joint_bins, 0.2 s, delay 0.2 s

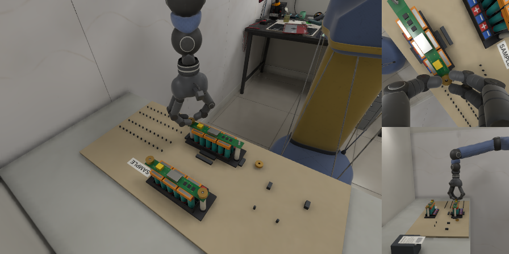R joints 100 66 -109 98 -79 2 165, 715 -559 105, 0 0 -100, 72 -69 0, 12, tips 0 -18 158, 15 16 160, -15 18 161. Torso joints 707. Base. Camera 1147 -312 529, -64 -37 -67, -46 88 -5

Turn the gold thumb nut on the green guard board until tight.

130 128 125 128 129 129 70 34 128 125 128 128 130 128 128 130 128 128 128 128 128
